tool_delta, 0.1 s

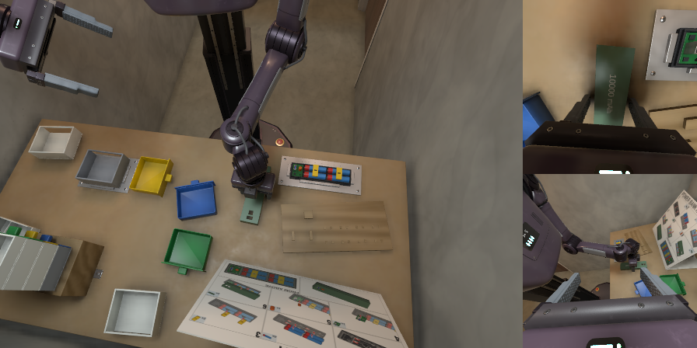R -304 357 380, 81 59 3, -10 19 -98, 110. L -53 787 281, 0 100 1, 98 0 -22, 70. Base. Camera 806, -4 92 40, 100 5 0

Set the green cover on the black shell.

R500500500500500500500 L500500500500500500472 B500500500
